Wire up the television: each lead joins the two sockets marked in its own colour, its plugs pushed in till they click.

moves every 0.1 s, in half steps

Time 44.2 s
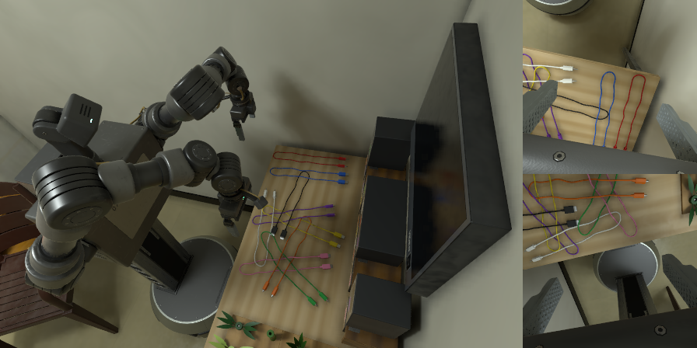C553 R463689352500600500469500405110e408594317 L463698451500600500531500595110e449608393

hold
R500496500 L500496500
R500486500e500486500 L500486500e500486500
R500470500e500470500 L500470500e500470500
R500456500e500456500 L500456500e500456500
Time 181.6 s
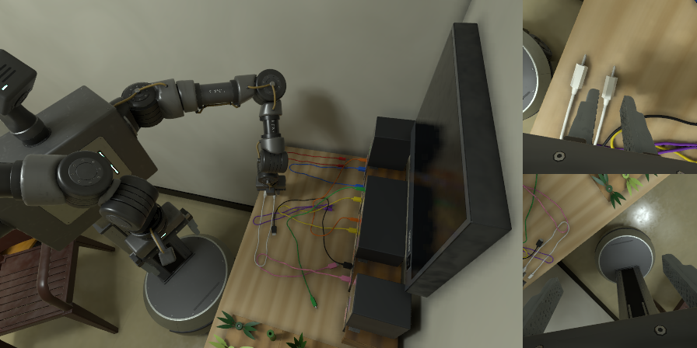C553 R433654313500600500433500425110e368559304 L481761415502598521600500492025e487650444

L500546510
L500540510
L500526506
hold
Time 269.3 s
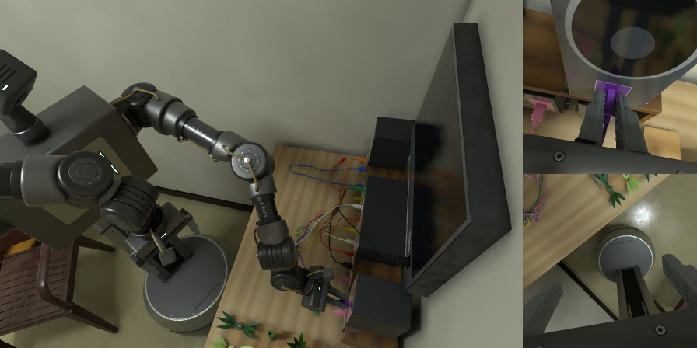C553 R433654313500600500433500425110e368559304 L531729299573564477470500405013e477649368

hold
hold
hold
L499496502
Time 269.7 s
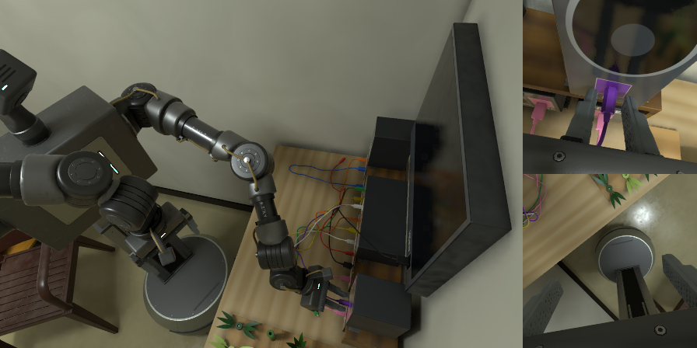C553 R432654313500600500433500425110e368559304 L531729299573564477469500405028e477649369

L481482507
L464468519500498500500
L459470549500492500500e519474528
L468486584500484500500e525488543
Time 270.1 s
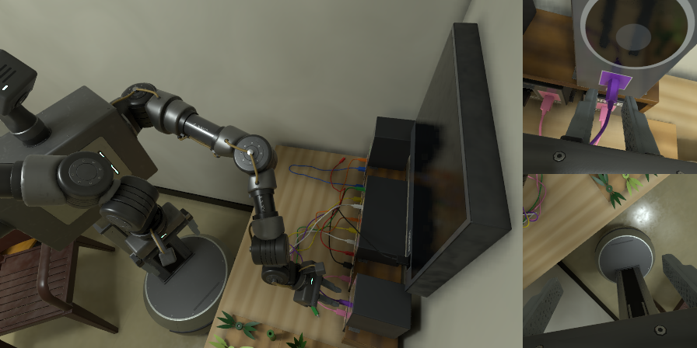C553 R433654313500600500433500425110e368559304 L525725303573564478471500404028e479645372

L486506609500478500500e528502553
L502520621500474500500
L509526626500472500500
L509524628500472500500
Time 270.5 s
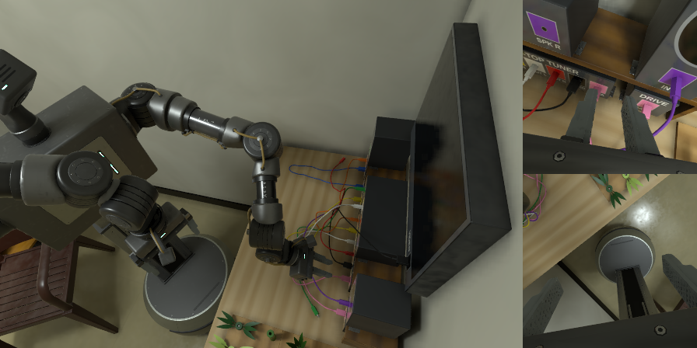C553 R433654314500600500433500425110e368559304 L524727325576564489487499401028e485647383

L507524628502472500500
L509524626502472500500e515516552
L507530626502472500500e513506542
L509534626500472500500e511494534
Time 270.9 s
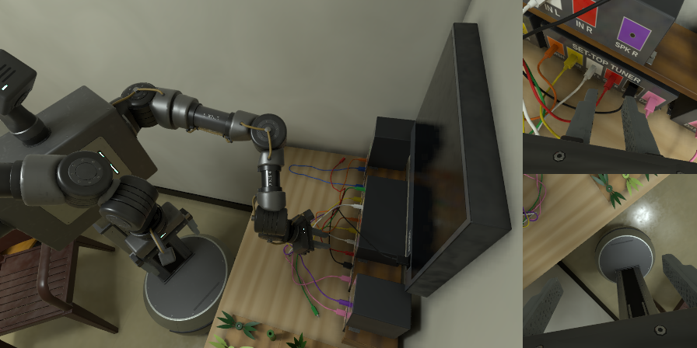C553 R432654314500600500433500425110e368559304 L526732349577564503505500400028e488650394

L507538626500472500500e509498535
L507540626500472502500e509506545
L504542625502472501500
L506544624502472500500
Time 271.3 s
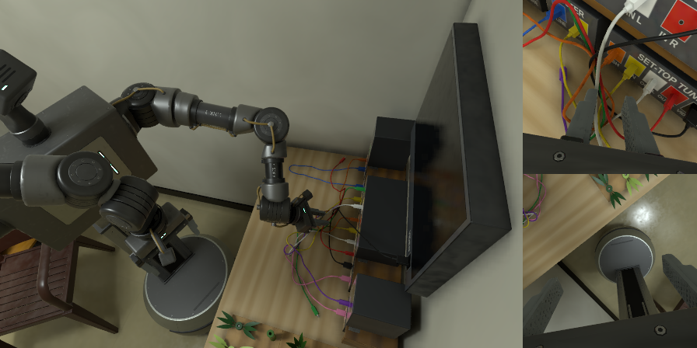C553 R432654313500600500433500425110e368559304 L527739374574565517523500403028e490651402

L507550620500474500500
L509558609500476500500
L511564578500484500500
L511562545500492500500
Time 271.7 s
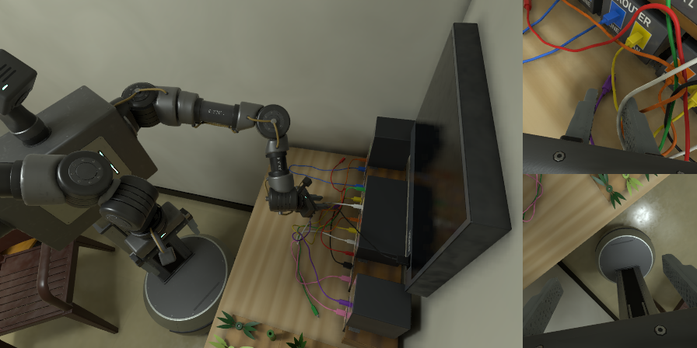C553 R433654314500600500433500425110e368559304 L529750394571564529538500407028e489657412

L509542518
hold
hold
hold
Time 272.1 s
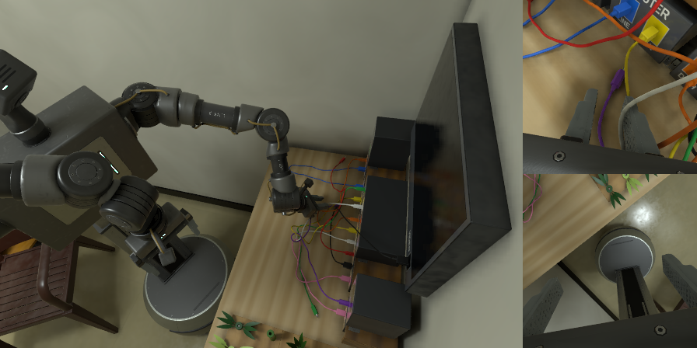C553 R433654313500600500433500425110e368559304 L530756397571564530539500408028e489660413

L498500500
hold
hold
hold
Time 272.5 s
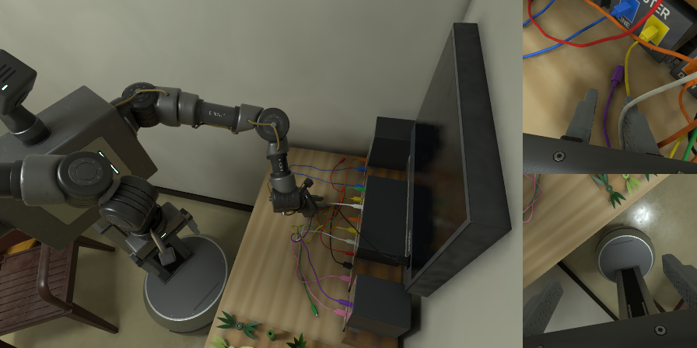C553 R433654313500600500433500425110e368559304 L530756397571564529539500408028e489660413

hold
hold
hold
hold
